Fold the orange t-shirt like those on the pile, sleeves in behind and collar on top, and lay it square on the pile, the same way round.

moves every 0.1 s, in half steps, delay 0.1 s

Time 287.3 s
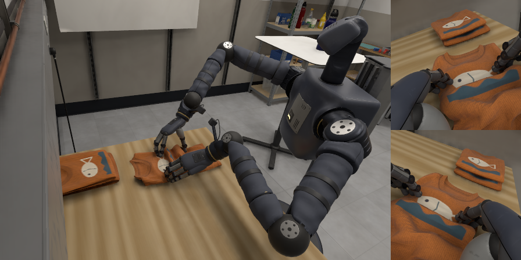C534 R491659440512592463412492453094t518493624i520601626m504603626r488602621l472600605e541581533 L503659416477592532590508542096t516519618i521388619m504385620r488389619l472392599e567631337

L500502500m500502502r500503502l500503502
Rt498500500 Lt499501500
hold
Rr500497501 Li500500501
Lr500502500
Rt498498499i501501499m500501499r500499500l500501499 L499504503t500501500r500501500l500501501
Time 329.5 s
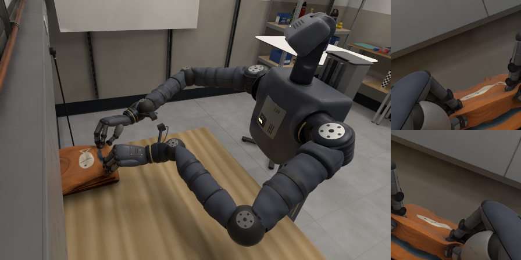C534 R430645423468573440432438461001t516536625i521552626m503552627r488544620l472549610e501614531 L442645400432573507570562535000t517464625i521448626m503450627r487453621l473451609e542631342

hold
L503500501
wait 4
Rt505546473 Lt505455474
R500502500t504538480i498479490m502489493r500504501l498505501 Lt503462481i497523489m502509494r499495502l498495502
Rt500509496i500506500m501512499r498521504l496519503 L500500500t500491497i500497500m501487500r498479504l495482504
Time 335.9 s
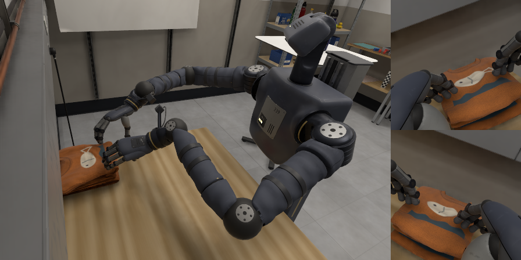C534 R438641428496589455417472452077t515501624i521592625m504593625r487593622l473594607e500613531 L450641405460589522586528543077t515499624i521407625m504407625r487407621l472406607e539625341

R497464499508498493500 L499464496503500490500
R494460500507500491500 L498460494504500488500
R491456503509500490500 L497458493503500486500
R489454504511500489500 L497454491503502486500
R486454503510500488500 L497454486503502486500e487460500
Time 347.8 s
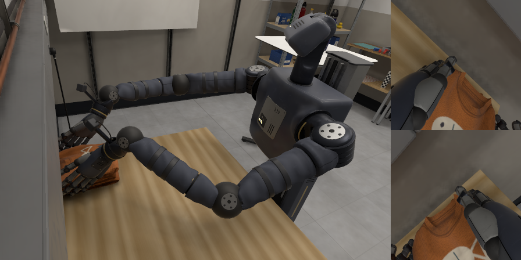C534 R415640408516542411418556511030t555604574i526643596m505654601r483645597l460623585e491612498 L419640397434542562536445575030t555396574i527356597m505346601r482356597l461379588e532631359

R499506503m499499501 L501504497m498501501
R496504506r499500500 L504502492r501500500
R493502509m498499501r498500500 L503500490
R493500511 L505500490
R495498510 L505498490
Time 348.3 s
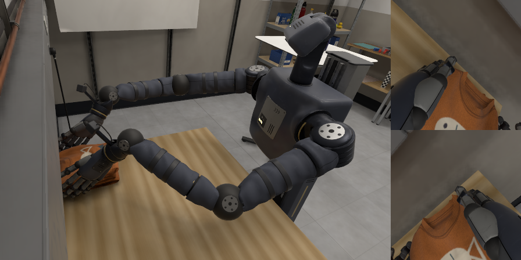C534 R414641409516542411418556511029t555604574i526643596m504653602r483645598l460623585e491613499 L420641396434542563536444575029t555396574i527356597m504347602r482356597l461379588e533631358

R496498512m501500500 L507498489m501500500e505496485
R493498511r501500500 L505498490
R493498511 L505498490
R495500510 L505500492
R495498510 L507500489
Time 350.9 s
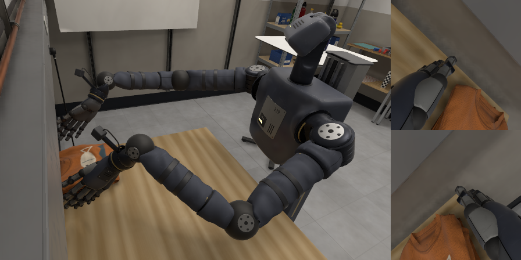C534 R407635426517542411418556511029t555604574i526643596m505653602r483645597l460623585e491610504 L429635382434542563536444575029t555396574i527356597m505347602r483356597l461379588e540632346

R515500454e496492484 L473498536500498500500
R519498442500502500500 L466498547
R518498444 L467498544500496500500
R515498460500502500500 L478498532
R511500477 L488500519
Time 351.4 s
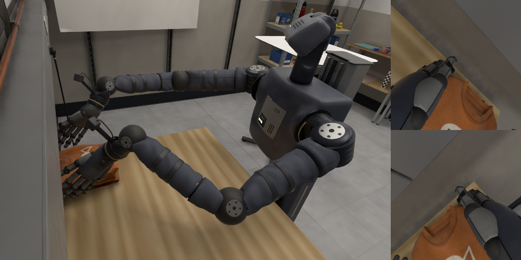C534 R411635414516542411418556512029t555604574i526643596m505653602r483645597l460623585e491609500 L422635392433542562535444575029t555396574i527356597m505347602r483356597l461379588e534630354

R507500485 L492502514
R509500484 L493498515e494490507
R510500486 L494498513
R510500486 L493498511
R507500485 L494500513
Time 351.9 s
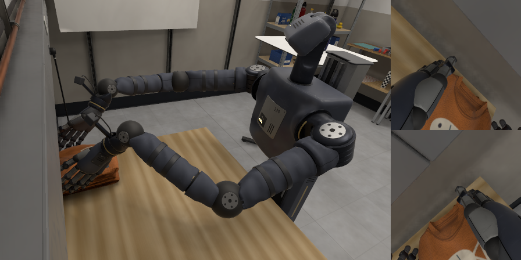C534 R413635409515542411418556512029t555604574i526643596m505653602r483645597l460623585e491609499 L420635395433542561534444575029t555396574i527356597m505347602r483356597l461379588e532628357

R508500486 L494500513
R505502492 L496504508
R503506497 L499508503
R499510498 L500510500
R499510498r499499501 L500510500r499500501
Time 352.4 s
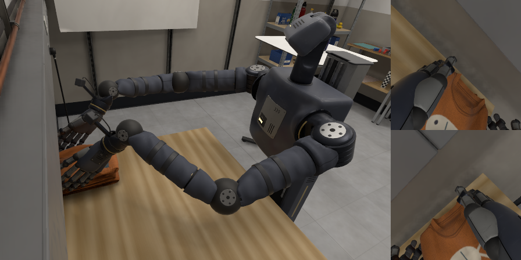C534 R415635407515542411418556512029t555604574i526643596m505653602r483646597l460623585e491609498 L419636397433542561534444576029t555396574i527356597m505347602r483355597l461379588e531627360

R500510500 L500510500
R502508499 L500510500
R502508499r499498502 L500510500
R501510497 L498510501m499500500r499502502l499498498
R499512498m499500500 L499510503
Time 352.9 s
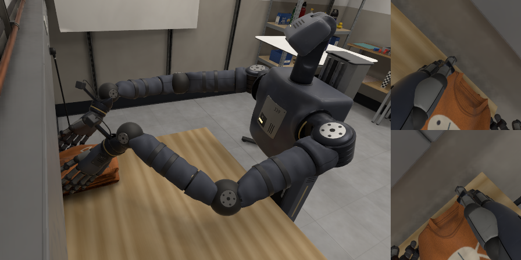C534 R414638407515542411418555513030t555604574i526643596m505654602r482646596l460623585e491610498 L419638397433542561534445576030t555396574i527356597m505346601r482354596l461379588e531629360

R501510497 L499508503m498501501l499498497
R503510497r500497503 L499508503m498501502r500502503l499498497
R501510497 L499510503m498502503l500499498
R501510497m499499502 L500510504r501503503l500501500
R503508497 L499510503r501502502l500501501
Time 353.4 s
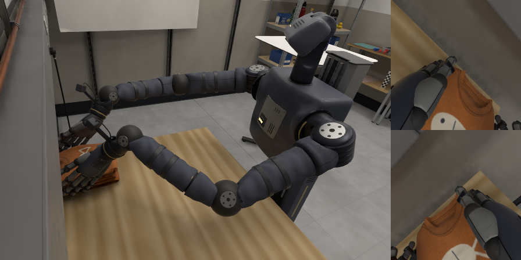C534 R414640407515543411418555513030t555604574i526643596m505654600r482645597l460623585e491611497 L419640397433542561534445576030t555396574i527356597m505344599r481354597l460376584e532630360

R503508497m499498503r500497504 L499510503m498504505r501502502
R501510497 L499510503r501502502
R499510503m499497503 L502508499m497505506
R496508506 L504506492
R493506511 L506504487m496506506
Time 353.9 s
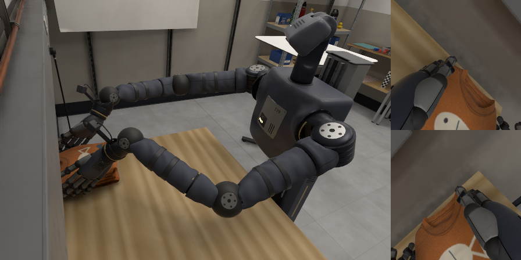C534 R414641408514543411417555513029t555604574i526643596m504653602r484643599l460623585e491612498 L419642397433542561534445576030t555396574i527356597m506345601r482357599l460377585e532631360

R492504514m500499500r497500500 L506502487r500499499
R491504516m500500499 L506500487r500498498
R491500516m501501499r499502498 L506498487
R493498515r501502498 L508498486m501498498
R493496515r501502498 L509498484m502497497
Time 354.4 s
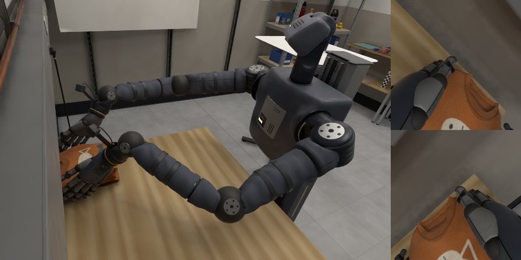C534 R412642412515542411418556512029t555604574i526643596m504653602r481644599l460623585e491613498 L421642393433542561534444575027t555396574i527356597m502350606r483355597l460377585e534632357

R488490524 L513490478m502497497
R484482532 L515482471m501498498
R482478537 L516476468e512492468
R482478537 L518478468
R483476534 L517478466
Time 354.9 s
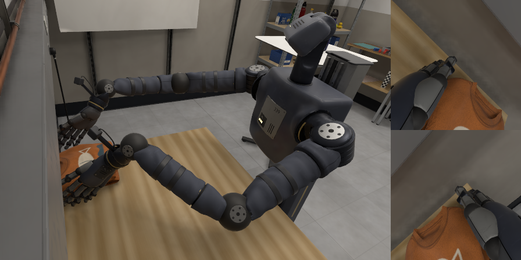C534 R408639419515542411418556512029t555604574i526643596m505653602r482645598l460623585e491611500 L424638386433542561534444576029t555396574i527356597m504347602r483355597l460377585e536632351

R484480532 L516480468
R490488519 L510486481
R496494508
hold
R500500500
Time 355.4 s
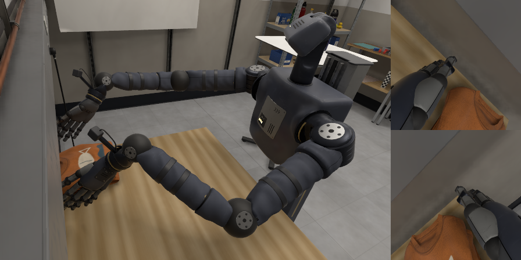C534 R406635425515542411418556512029t555604574i526643596m505653602r482645598l460623585e491609501 L427635381433542561534444575029t555396574i527356597m504347602r483355597l460377585e539631347

R501502497 L499500503
R508508486 L494508513
R516516475 L490516525
R519520470e500508500 L487522533
R517522470e503506501 L486522531
R519520471 L487520533
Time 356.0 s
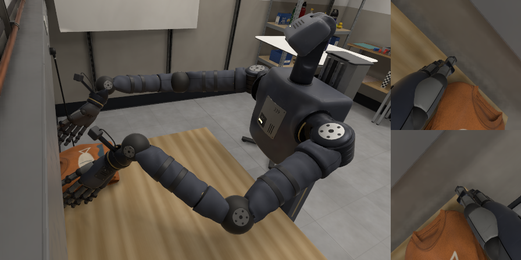C534 R408638420515542411418556512029t555604574i526643596m505653602r482645598l460623585e491610501 L425638386433542562534444575029t555396574i527356597m504347602r483355597l460377585e537632350

R519518471 L488518530
R515508477 L490508525
R510500481 L493498515
R509492484 L493492511
R507490485 L495492510
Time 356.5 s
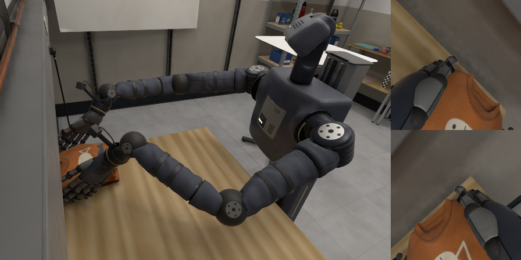C534 R412641414515542410418556512029t555604574i526643596m505653602r482645598l460623585e491612500 L422641393433542562534444575029t555396574i527356597m504347602r483355597l460377585e535632355

R508492486 L494492513
R508494486 L494492513
R505490490 L495492510
R504488492 L498490507
R504488494 L498488505
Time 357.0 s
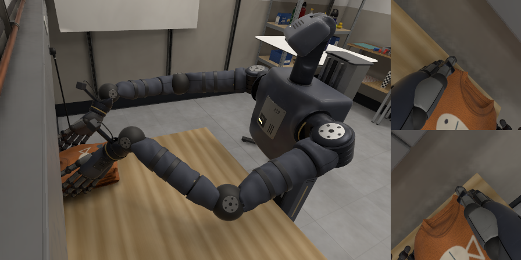C534 R414639410515542411418556512029t555604574i526643596m505653602r482645598l460623585e491611499 L420639396433542561534444575029t555396574i527356597m504347602r483355597l460377585e533631358

R504488494 L498486505
R503488497 L496488508
R502488495 L496488508
R502488495 L498488505
R504488494 L498488505e495486498
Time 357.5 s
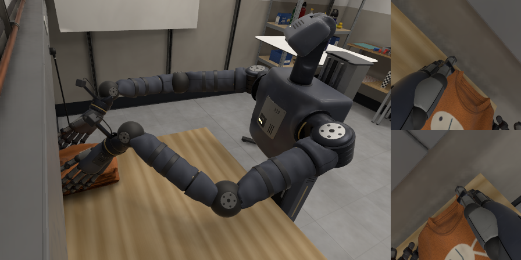C534 R415636409515542411418556512029t555604574i526643596m505653602r482645598l460623585e491610499 L420636397433542561534444575029t555396574i527356597m504347602r482355597l460377585e531629359

R504492494 L498492505e496488500
R504498494 L496496506
R505500492 L496502508
R505500492 L496500508
R504500492 L496498508
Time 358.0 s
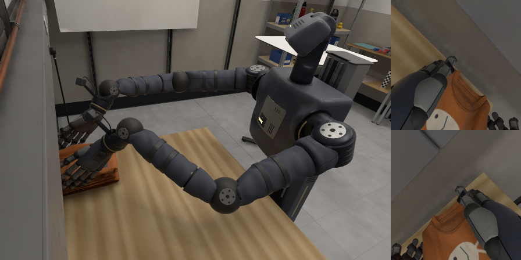C534 R415634407515542411418556512029t555604574i526643596m505653602r482645598l460623585e491609499 L419635399433542561534444575029t555396574i527356597m504347602r483355597l460377585e530627360

R504500492 L496498508
R504500492 L496500508
R505500492 L496500508
R505498492 L496500508
R504500494r500501499 L496500508r499502502
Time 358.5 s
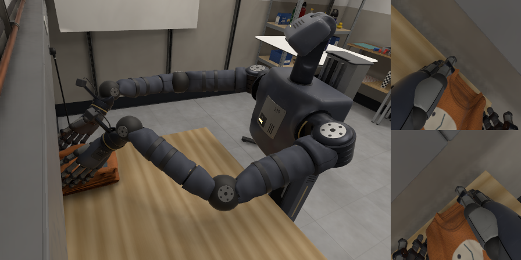C534 R416634405515542411418556512029t555604574i526643596m505653602r482645597l460623585e491609498 L418634401433542561534444576029t555396574i527356597m504347602r483354596l460377585e529626362

Rr500501499
Rr500499500
Rr500500499
R500500500
Rr500499501
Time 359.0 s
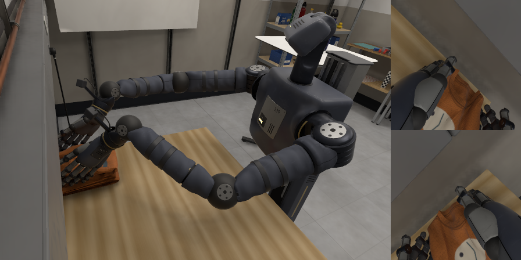C534 R417634404515542411418556512029t555604574i526643596m505653602r482645597l460623585e491609498 L417634402433542561534444576029t555396574i527356597m504347602r482355598l460377585e529626363

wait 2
R499498503 L501500497
R498498505 L504498492
R495500508 L505498490
R495500510 L505500492
R495500510 L504500492r500499500
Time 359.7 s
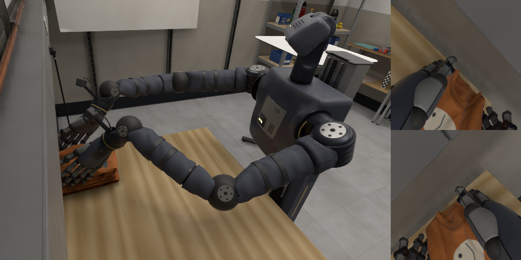C534 R416634405515542411418556512029t555604574i526643596m505653602r483645597l460623585e491609498 L418634400433542561534444575029t555396574i527356597m504347602r482356598l460377585e530626362

R496498508 L504500492
R496498508 L505500492
R496498508 L505500492r500499499
R495500510 L505500490r500499498
R495500510 L505500490
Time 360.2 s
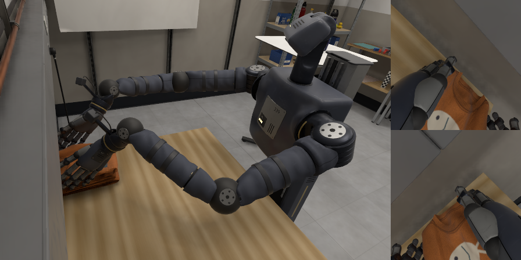C534 R415634407515542411418556512029t555604574i526643596m505653602r483644597l460623585e491609499 L419634398433542561534444575029t555396574i527356597m504347602r482355597l460377585e531627360

R495500510 L505500490
R496500508 L505498492r500499498
R496500508 L505498492
R495498508 L505500492
R495498510 L505500492
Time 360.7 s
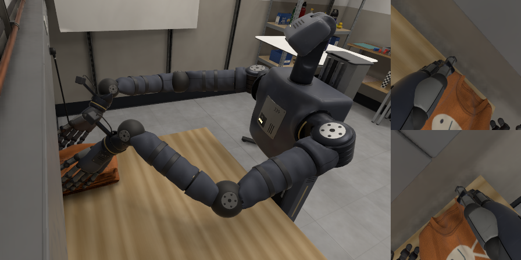C534 R414634410515542410418556512029t555604574i526643596m505653602r483644598l460623585e491609500 L420634396433542561534444575029t555396574i527356597m504347602r482357600l460377585e532628358

R497500510 L505500492r500497497
R496500508 L505498492
R495500508 L505498490r500497497
R490498519 L508498482r500498497
R486496531 L515498471
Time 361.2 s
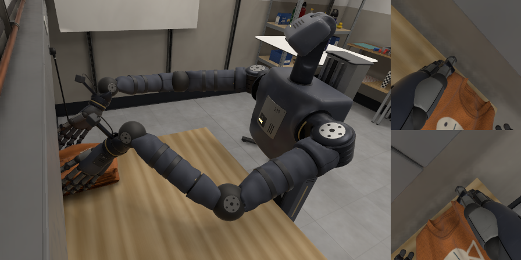C534 R413634412515542411418556512029t555604574i526643596m505653602r483644598l460623585e491609500 L422634393433542561534444575029t555396574i527356597m504347602r482354597l460377585e533629356

R482496537 L519498465
R480498537 L519498465r500499498e518504468
R481498539 L518498463r500499498e518502468
R481496539 L519496465r500498497e519502470
R486498526 L513498478r500498497
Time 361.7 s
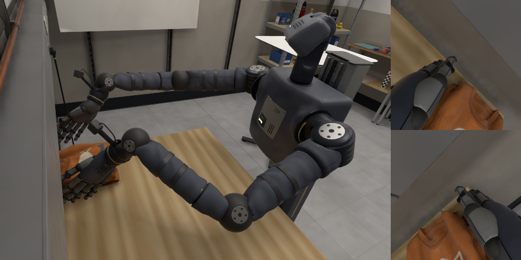C534 R408634421515542411418556512029t555604574i526643596m505653602r483644598l460623585e491609502 L426634385433542561534444575029t555396574i527356597m504347602r482357600l460377585e537630349

L505500492
R500500500
L499500498
R500498500 L500498500
R509486495497500499500 L502484510503500501500
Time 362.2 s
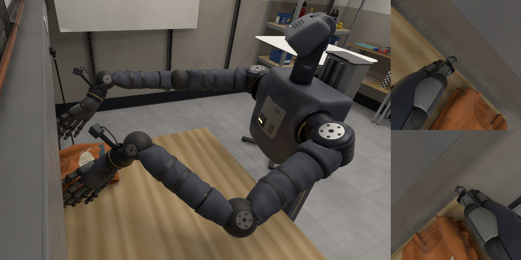C534 R406633425515542411418556512029t555604574i526643596m505653602r483644598l460623585e491608503 L427634382433542562534444575029t555396574i527356597m504347602r483358601l460377585e539631346

R519468489495502498500e499486522 L504468522503500503500
R524460485495502498500e500482523 L502462529505498502500
R526464484497502497500e500486517 L500462530505498502500
R524470478495502498500e500494511 L496468529505498502500
R521474477494502496500 L493474528505498502500
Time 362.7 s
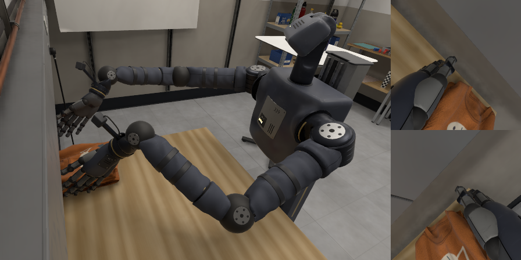C534 R411626422515539409419558511029t555604574i526643596m505653602r483644598l460623585e491606507 L428626387432539562535442574029t555396574i527356597m504347602r483358601l460377585e536629348

R521478475494502496500 L492480531505498502500
R520482473495502498500 L490482529506498504500
R519488470495502498500 L488486532506498504500
R518492468495502498500 L486492531505498502500
R517496466494500496500 L483498530505498502500
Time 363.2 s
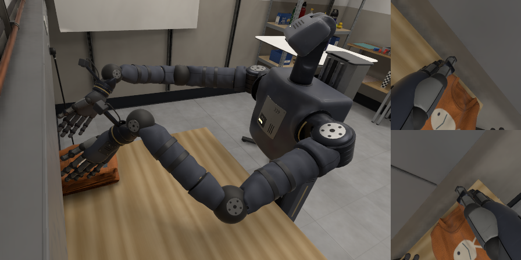C534 R416621415514534407421561510029t555604574i526643596m505653602r483644598l460623585e491605507 L425621395430533563535439571029t555396574i527356597m504347602r483358601l460377585e533627354

R515500467494502496500 L481502530505498502500
R514504463495502498500 L480504531505498502500
R513510461495502498500 L477508530505498502500
R507512474 L484510519503498503500
R502510493 L496510506
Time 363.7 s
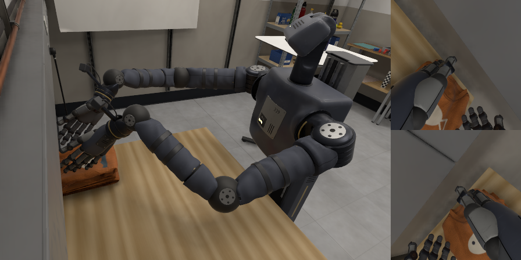C534 R420621405513529405423563508029t555604574i526643596m505653602r483644598l460623585e491607503 L420621403428529563535437569029t555396574i527356597m504347602r483358601l460377585e530626361

R499506503 L502508495
R498506505 L504508494
R498508505 L504508494
R498510505 L502508495
R498508505 L502506495
